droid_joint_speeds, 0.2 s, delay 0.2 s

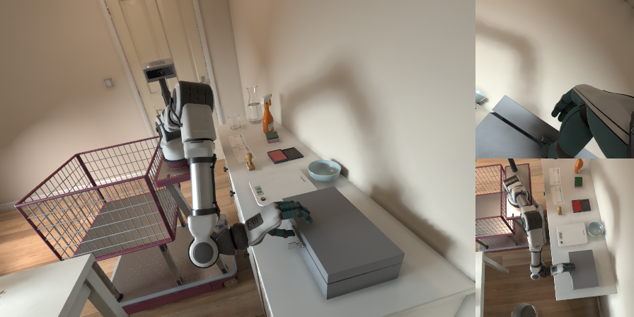R joints 67 64 -21 88 114 103 -146, 601 -697 884, 84 0 -54, 54 0 84, 50, tips 15 14 124, 21 80 125, 4 79 125, -12 80 122. Camera 445 -1082 1304, 9 88 -46, 97 -18 -17

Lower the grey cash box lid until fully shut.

[0.00, 0.02, 0.01, -0.01, 0.00, 0.00, -0.01, 0.50, 0.000, 0.000, 0.000, 0.000, 0.000, 0.000, 0.000, 0.000, 0.000, 0.000, 0.000, 0.000]
